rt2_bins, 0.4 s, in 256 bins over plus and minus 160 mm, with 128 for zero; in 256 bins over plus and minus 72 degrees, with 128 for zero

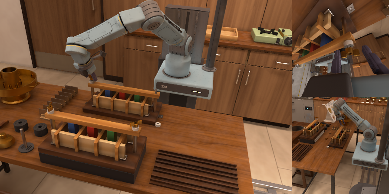R 439 -348 160, -39 17 -90, -39 -92 -1, 50. Base. Camera 1417 124 704, -84 -19 -51, -24 97 5

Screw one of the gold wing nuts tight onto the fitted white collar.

0 138 122 128 127 127 127 79 128 128 128
